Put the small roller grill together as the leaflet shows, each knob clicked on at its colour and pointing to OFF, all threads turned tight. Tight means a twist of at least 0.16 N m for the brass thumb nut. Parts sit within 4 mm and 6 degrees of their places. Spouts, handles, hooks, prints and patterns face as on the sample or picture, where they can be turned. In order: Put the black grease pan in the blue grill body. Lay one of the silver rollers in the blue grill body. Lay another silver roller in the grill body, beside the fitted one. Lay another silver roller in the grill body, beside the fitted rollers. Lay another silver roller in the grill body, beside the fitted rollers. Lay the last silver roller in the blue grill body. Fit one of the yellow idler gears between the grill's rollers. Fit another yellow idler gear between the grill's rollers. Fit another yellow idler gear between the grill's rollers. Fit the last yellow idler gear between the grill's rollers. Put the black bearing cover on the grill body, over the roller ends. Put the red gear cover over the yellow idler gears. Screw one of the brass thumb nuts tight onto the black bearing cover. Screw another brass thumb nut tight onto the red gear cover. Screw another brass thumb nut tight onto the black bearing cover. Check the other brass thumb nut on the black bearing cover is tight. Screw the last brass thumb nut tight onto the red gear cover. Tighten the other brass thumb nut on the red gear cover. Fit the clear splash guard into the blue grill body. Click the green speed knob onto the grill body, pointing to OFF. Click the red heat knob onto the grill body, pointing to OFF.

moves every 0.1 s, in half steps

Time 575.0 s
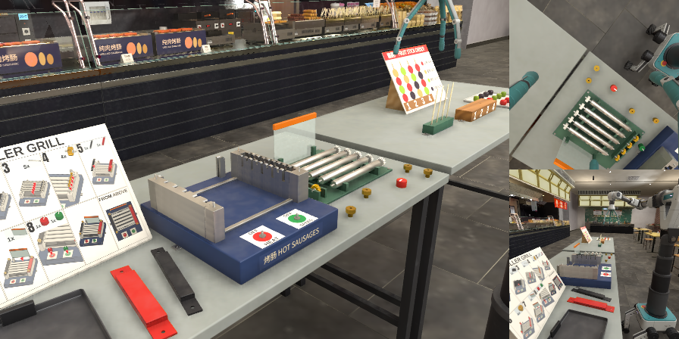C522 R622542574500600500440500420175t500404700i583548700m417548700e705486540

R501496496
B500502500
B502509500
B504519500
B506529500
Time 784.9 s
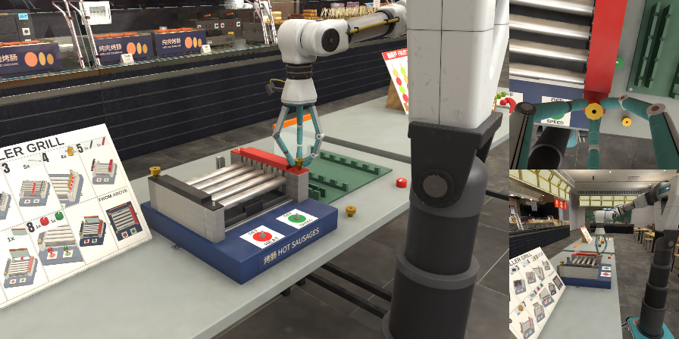C522 R524598503502600500592498539020t500483699i514508699m486508699e607510534

R500498498500574500500
R500498498500612500500i483493494
R500500498500642500500
R500500498500656500500m517489493
R502498498500664500500
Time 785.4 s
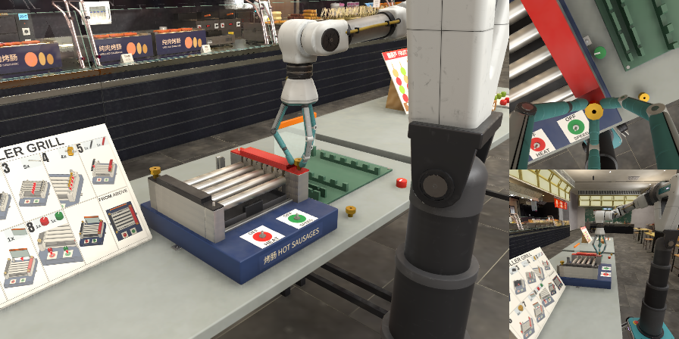C522 R524598503501600498595498470020t500483698i514508699m486508699e609512533

R502498498500666500500e517504496
R503498496500666500500
R501500496500666500500
R501500496500666500500
R501498496500666500500
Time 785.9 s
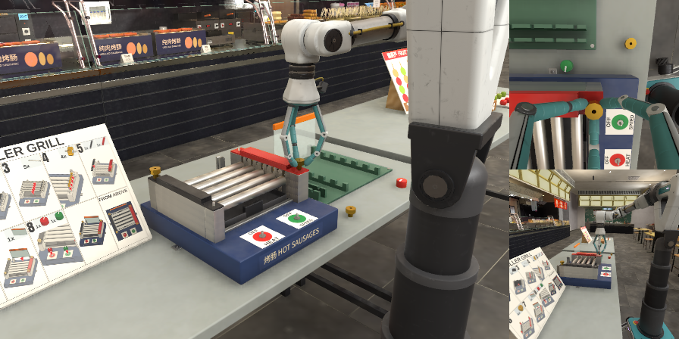C522 R524598503499600498516498401020t500483699i514508699m486508699e611514532

R501498496500666500500
R501498496500664500500
R501500496500664500500
R501500496500666500500e507512495
R501498496500666500500
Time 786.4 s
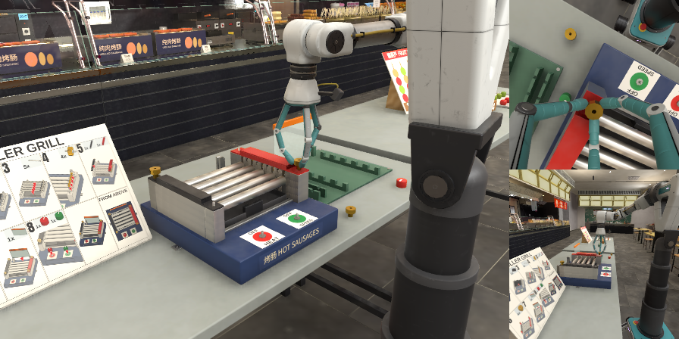C522 R524598503498600500419498441020t500483699i514507699m486508699e612518531

R501500496500666500500
R501500496500666500500
R501500496500666500500
R501498496500666500500
R499500496500666500500
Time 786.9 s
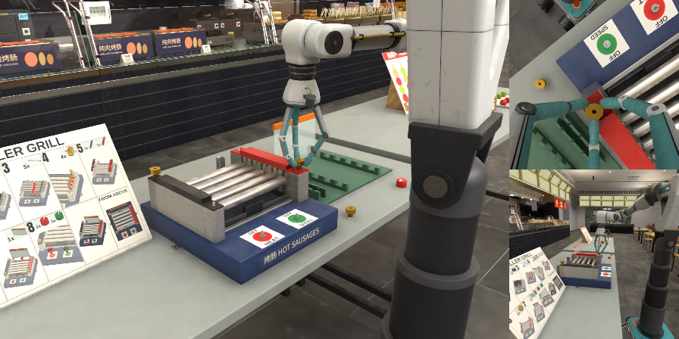C522 R524598503499600502411498546020t500483699i514508699m486508699e612522530

R499498496500666500500e501518492
R499498496500666500500
R500498498500666500500i483494494
R500500498500666500500
R500500498500666500500
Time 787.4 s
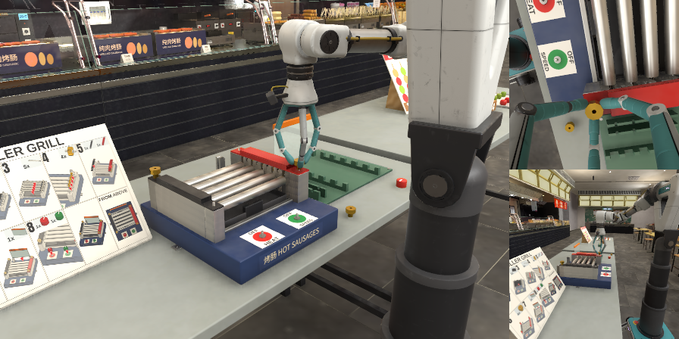C522 R524598503501600501501499600020t500483699i514508699m486508699e611527528

R500500498500658500500
R500498498502616500500e505514493
R501498496502568500500
hold
hold
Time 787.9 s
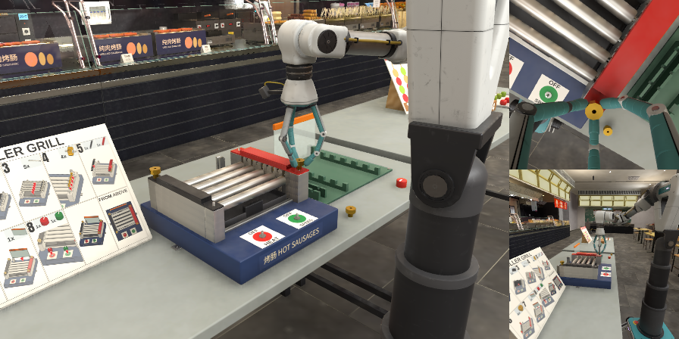C522 R524598503502600501567498574020t500483699i514508699m486508699e611531526

R501498496500504500500
hold
hold
R501500496500496500500t500508498i487495496m513491495
R501500496500492500500t500503500i495498499m504497499
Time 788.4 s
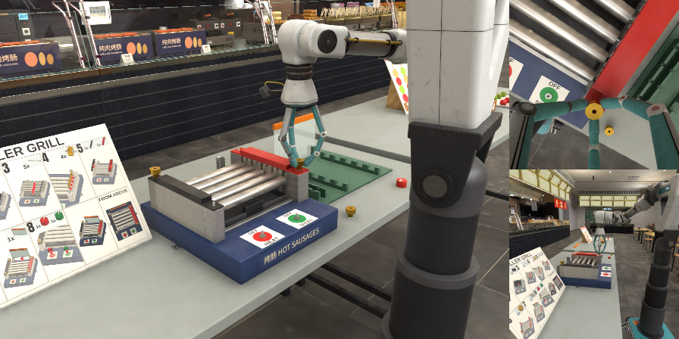C522 R524598503502600501567498574020t500483699i514508699m486508699e611531526

R501500496500486500500t500499500i501500500m499500500
R501500496500472500500t500499500i501501500m499501500
R500500498500434500500t500498500i501501500m499501500
R500498498500392500500t500498500i502501500m498501500
R500496498500360500500t500497500m498501500
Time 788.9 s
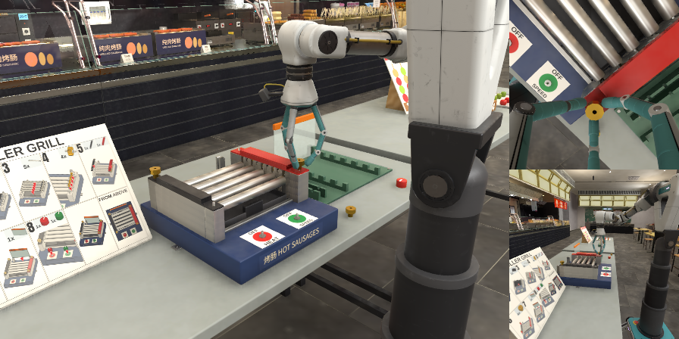C522 R524598503502600501535499594026t500480699i517510699m483509699e611529527

R500496498500342500500t500499500
R500496498500336500500i502501500m498501500e510464516
R501498496500334500500t500499500
R503498496500334500500m499501500
R503498496500334500500
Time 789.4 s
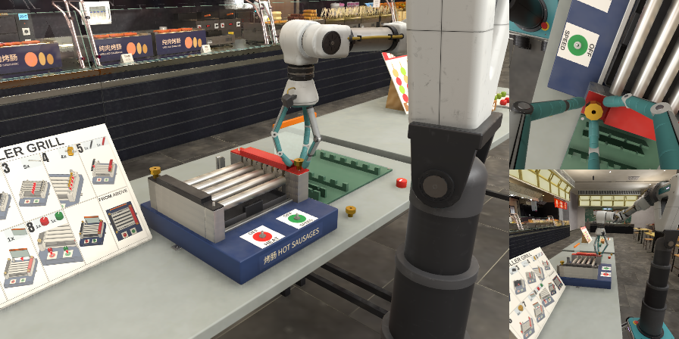C522 R524598503500600502433499574031t500478699i519511699m481511699e611524529

R502496498500334500500
R500496498498332500500t500499500
R500496498500332500500
R500498498500332500500
R500498498500334500500e503472508
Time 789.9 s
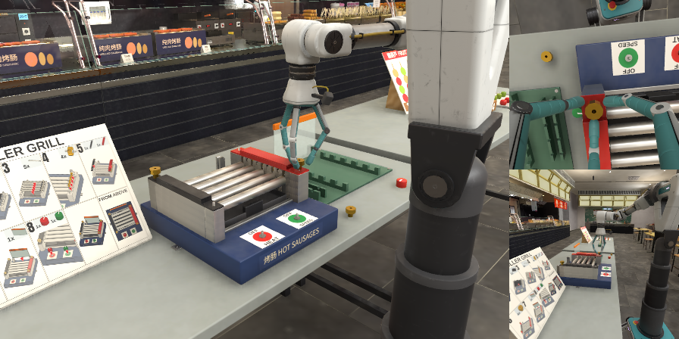C522 R524598503499600500404499473032t500477699i519511699m481511699e612520530

R500496498500334500500
R500498498500334498500
R501498496500332498500
R501498496502332500500
R499496496500332500500
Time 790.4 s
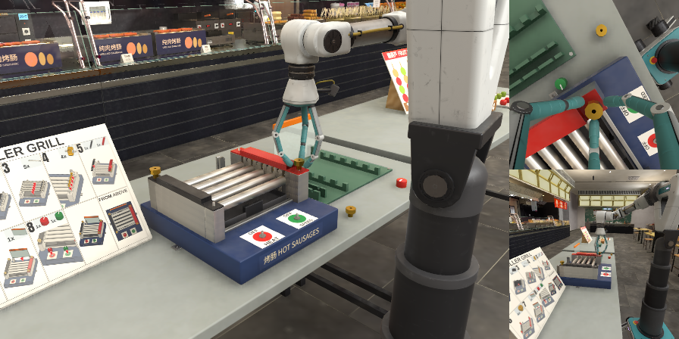C522 R524598503500600499482499402032t500477699i519511699m481511699e611516532

R500496498502334500500
R500496498502334500500e497480506
R500498498502334500500
R501498496500332500500
R501498496500332500500
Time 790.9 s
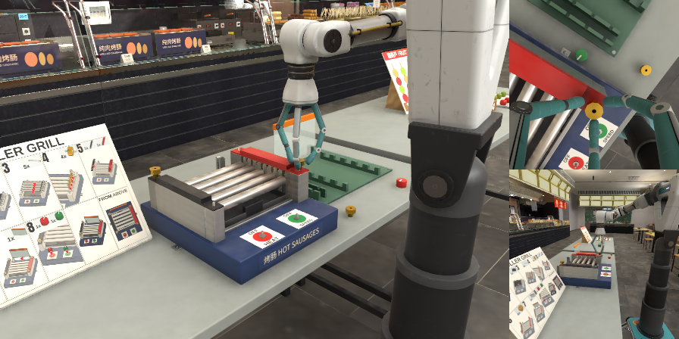C522 R524598503500600500581500441032t500477699i519511699m481511699e610513533

R501496496500332500500
R500496498502334500500e501476506
R500496498502342502500
R500498498502382500500
R501498496500430500500
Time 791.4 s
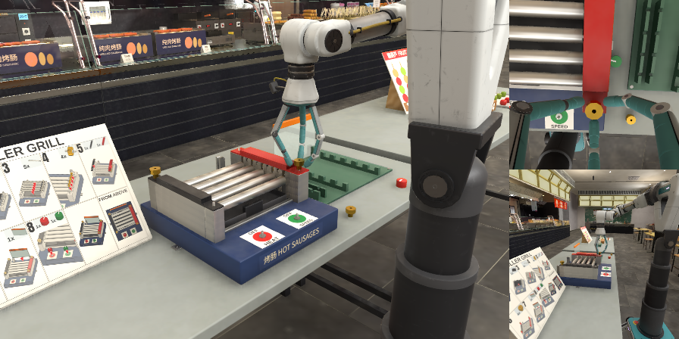C522 R524597503500600500594500535032t500477699i519511699m481511699e609510534

hold
hold
hold
hold
R500498498500502500500t500502500i498499500m502499500
R500498498500508500500t500507500i496498500m504498500
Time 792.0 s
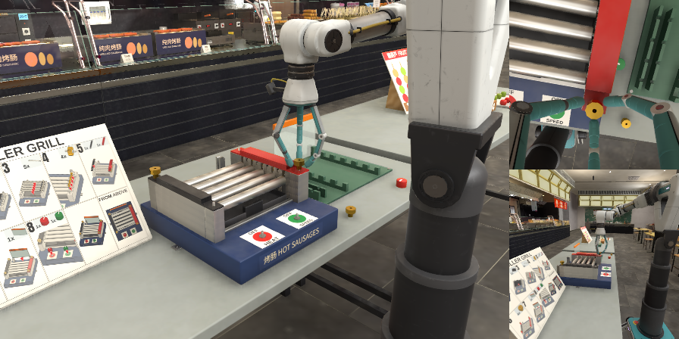C522 R524597503500600500590500543031t500478699i519511699m481511699e608509534

R500498498500522500500t500509500i496498500
R500498498500540500500t500504500i496498500m504498500
R500498498500580500500t500499500i496498500m500499500
R502498498500616500500t500504499i495497498m505496498
R500498498500646500500t500512496i487493495m513492495
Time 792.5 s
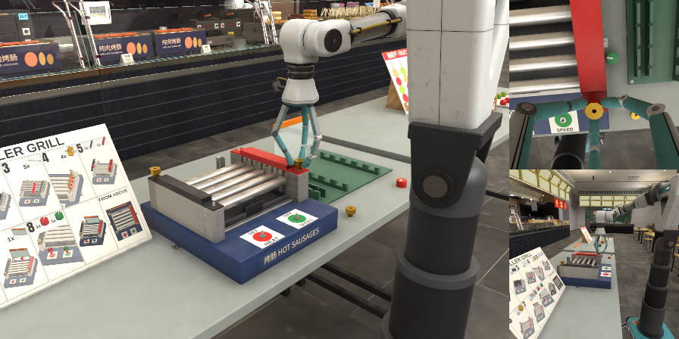C522 R524598503500600500600500509023t500482699i515508700m484509700e609510534

R501498496500660500500t500514496i485492494m516490494
R501498496500666500500t500514495i484492494m517490493
R501498496500666498500t500515495i482490493m518489493
R501498496500666498500t500517494i479489491m520488491
R501498496500668498500i478488491m521487491e506510497
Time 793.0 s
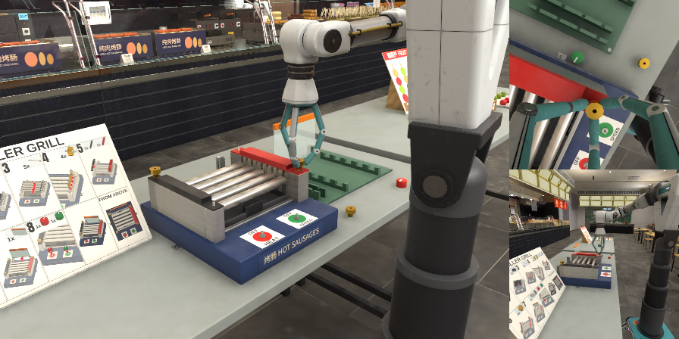C522 R524598503500600500555500416020t500485699i515508699m486508699e610514533

R503496496500668500500t500517494
R503496496500668500500
R501498496500668500500
R501498496500668500500
R501498496500668500500
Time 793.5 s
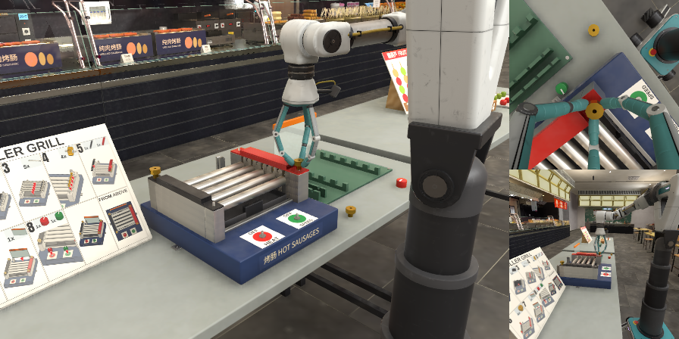C522 R524598503500600500448500414019t500485699i514508699m486508699e611517532

R501496496500668500500e507514493
R501496496500668500500
R499496496500668500500
R499496496500668500500
R499498496500668500500e507512495
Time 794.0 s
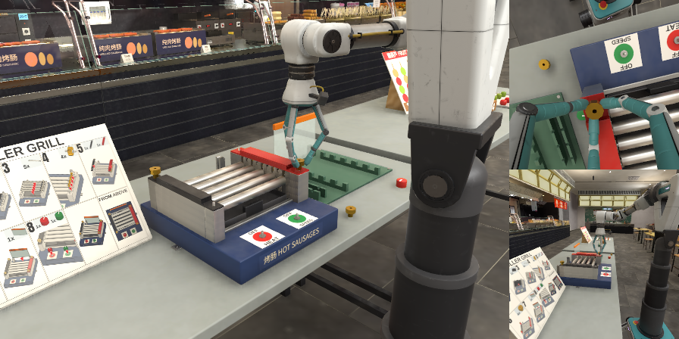C522 R525598503500600500400500509019t500485699i514508699m485508699e611521530

R499498496500668500500
R499496496500668500500
R498496498500668500500
R498496498500668500500i479487491m521489492
R500498498500668500500
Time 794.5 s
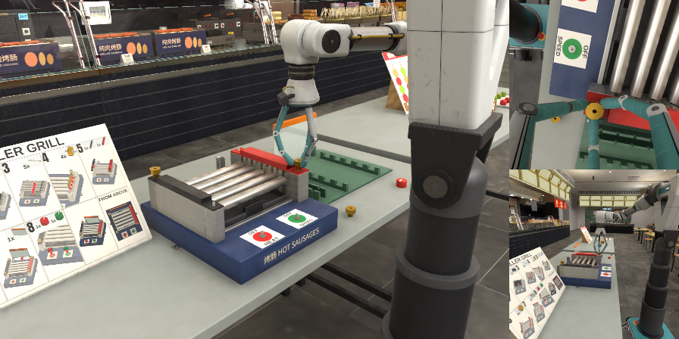C522 R524598503500600500465500594019t500485699i514508699m485508699e612525529

R500498498500668500500
R500498498500668500500e510518489
R500496498500660500500
R500496498500618500500
R500498498500570500500
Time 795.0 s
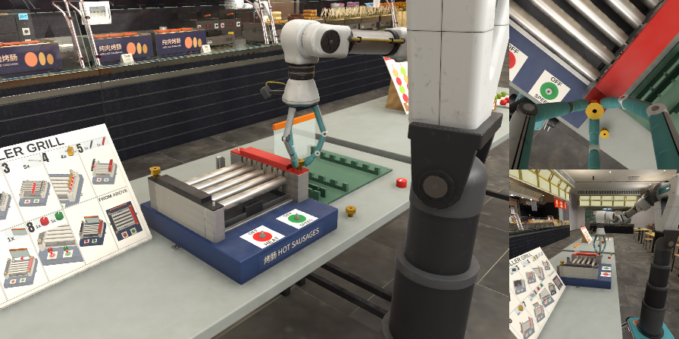C522 R524598503500600500564501576019t500485699i515508699m486508699e612529526

hold
hold
hold
hold
R500496498502498500500t500513496i483490493m515491494
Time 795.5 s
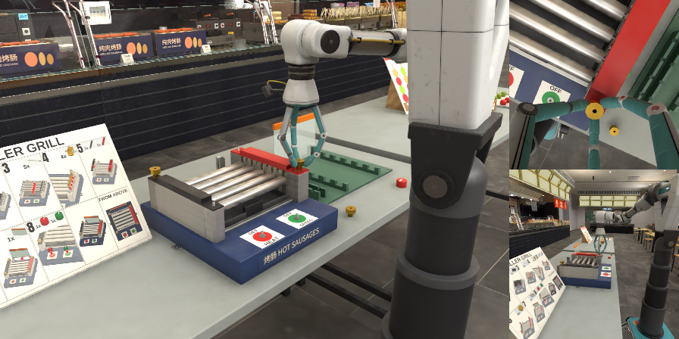C522 R524598503500600500574501567019t500485699i515508699m486508699e613530526

R500496498502492500500t500504499i494497498m505497498
R500496498500480500500t500499500i501500500m499500500
R500498498500462500500t500499500i501501500m499501500
R500498498500424500500t500499500i502501500m499501500
R501498496500384500500t500498500i502501500m499502500
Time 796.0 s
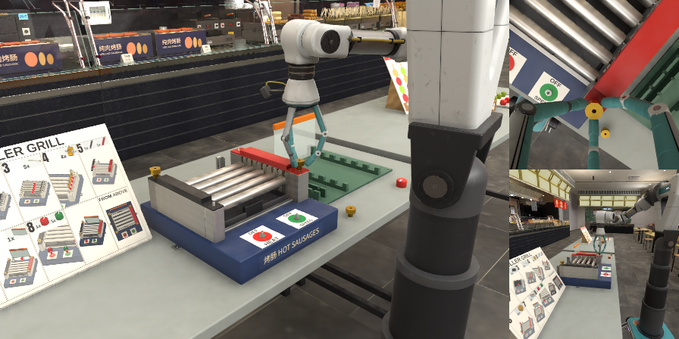C522 R524598503500600500555500584025t500482699i517509699m483509699e613529526

R501498496500356500500t500497500i503501500m498502500
R501498496500342500500e502468514
R500496498500336500500t500498500
R500498498500332500500i501501500
R500498498500332500500t500499500m499500500
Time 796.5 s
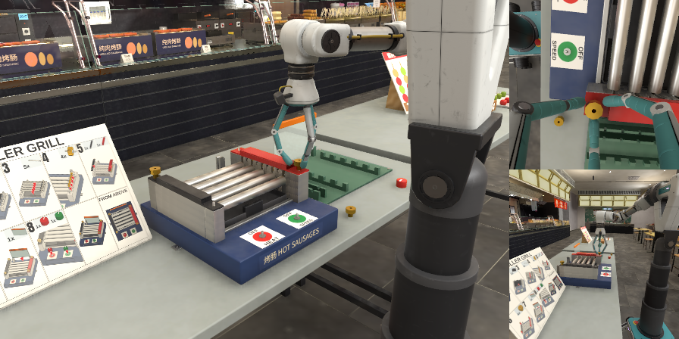C522 R524598503500600500454500589031t500479699i519510699m481511699e612524529

R501498496500332500500t500499500
R501498496500332500500
R501498496500332500500e503472510
R500498498500332500500
R500496498500332500500
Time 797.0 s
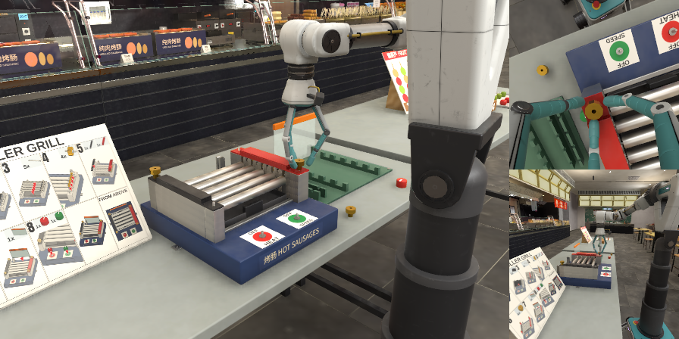C522 R524598503500600500400500497032t500478699i520511699m481511699e611520530

R500496498500332500500
R500498498500332500500
R501498496500332500500
R501498496500332502500
R501498496500332502500
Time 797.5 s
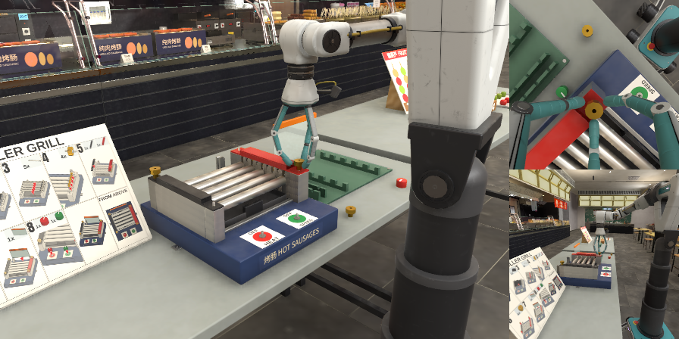C522 R524598503500600500459500409032t500478699i520511699m481511699e610517532

R501498496500332500500e503478506
R500496498502332500500
R501498496502332500500
R500498498500334500500
R501498496500334500500
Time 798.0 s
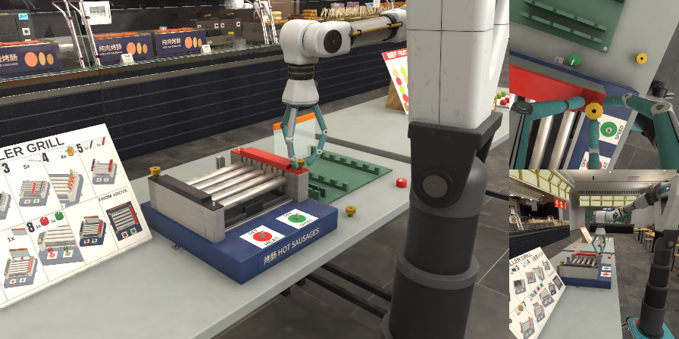C522 R524598503500600500564500423032t500478699i520511699m481511699e610514533

R500496498500332500500
R501498496500332500500e503478506
R501498496500332500500
R501498496500340500500
R500496498500382500500
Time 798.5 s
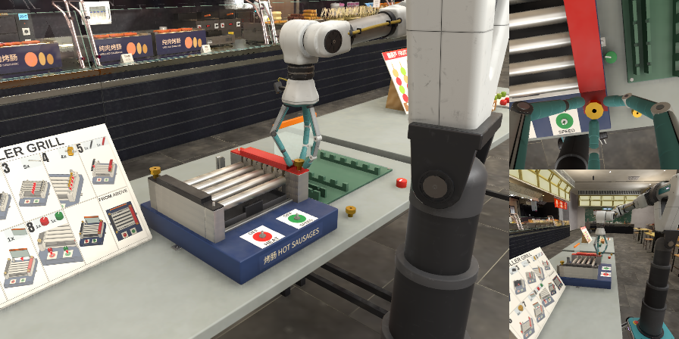C522 R524598503500600500597500522032t500478699i520511699m481511699e609511534

R500496498500430500500
hold
hold
hold
hold
R500498498500502502500t500502500i497499500m502499500
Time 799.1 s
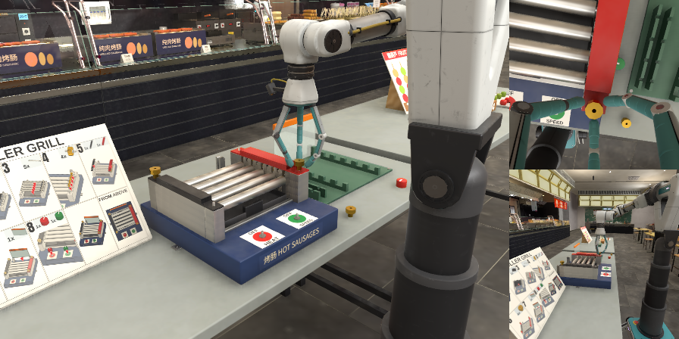C522 R524598503500600500591500542032t500478699i520511699m481511699e609510534

R500498498500508500500t500504500i495498500m504498500
R501498496500520500500t500504500
R501498496500540500500t500504500i496498500m504498500
R501498496500578500500t500504500i499500500m504498500
R501498496500616500500t500500501m504497500
